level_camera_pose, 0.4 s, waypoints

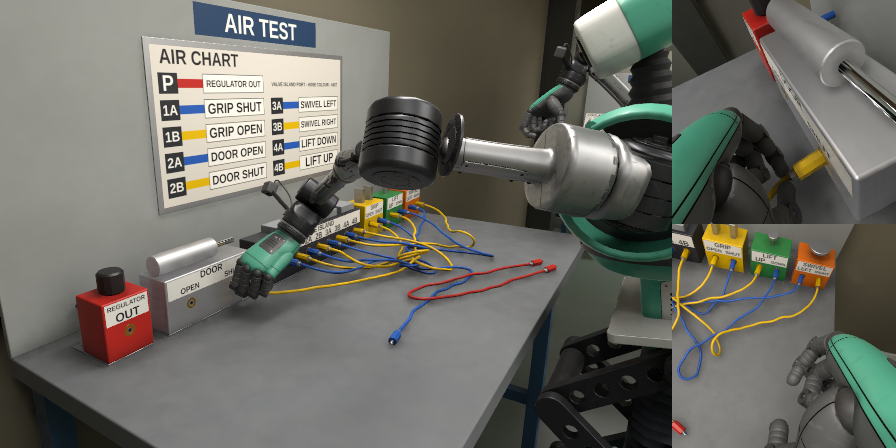R 526 121 1262, -7 90 -44, -65 29 70, 20, tips 16 22 106, 17 72 108, 6 43 74, -10 40 66, -22 40 59. L -163 371 847, -27 94 18, 61 2 80, 0, tips 17 -34 108, 19 -53 109, 6 -43 74, -10 -40 66, -21 -39 60. Base. Camera 404, 0 27 96, 100 0 0
R632530566493590456435529570020t500500500i500500500m500500500r500500500l500500500 L459593462473594518561502580000t500500500i500500500m500500500r500500500l500500500 B500500500

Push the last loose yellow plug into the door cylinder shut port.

R632530566493590456435529570021t500499500 L458593463473594518561502580000t502484491i503514490m500500496r500500496l500500496
